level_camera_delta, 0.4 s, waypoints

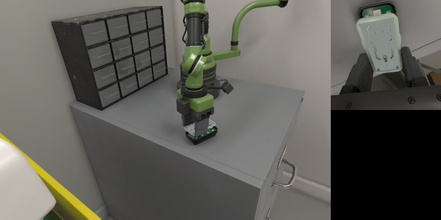R 55 347 500, 0 100 0, 52 0 -85, 46. Camera 404, -4 50 86, 100 8 0

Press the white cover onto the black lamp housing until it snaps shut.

R504514503500500500498
